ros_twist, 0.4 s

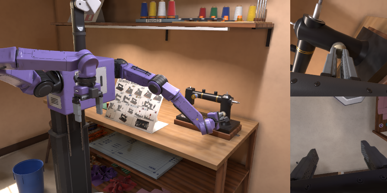R 368 -211 1097, 0 0 -100, 0 100 0, 94. L 611 550 925, -1 100 0, 26 0 -96, 13. Base. Camera 1106 -771 1445, -60 74 -29, 78 63 1

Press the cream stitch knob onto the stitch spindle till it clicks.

right_twist: {linear: {x: 0.000, y: 0.000, z: 0.000}, angular: {x: 0.00, y: 0.00, z: 0.00}}
right_gripper: {position: 0.094}
left_twist: {linear: {x: 0.000, y: 0.025, z: 0.000}, angular: {x: 0.00, y: 0.00, z: 0.00}}
left_gripper: {position: 0.013}
cmd_vel: {linear: {x: 0.000, y: 0.000}, angular: {z: -0.002}}
